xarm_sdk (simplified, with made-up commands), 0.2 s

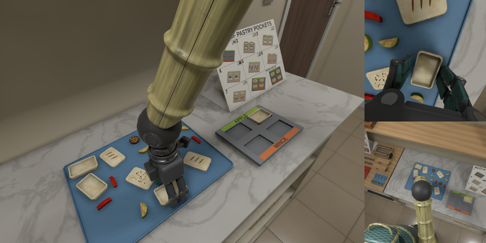R 593 64 27, 1 0 -100, -100 4 -1, 68. Base. Camera 333 173 499, 64 -41 -65, -57 -82 -6
arm.set_servo_cartesian([592.7, 64.2, 27.5, -179.5, 0.2, -92.2])
arm.set_gripper_position(517)
base.move(0.0, 0.0, 0.0)

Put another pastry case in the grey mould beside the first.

arm.set_servo_cartesian([592.8, 64.3, 28.1, -179.5, 0.2, -92.2])
arm.set_gripper_position(395)
base.move(0.1, 0.0, 0.0)
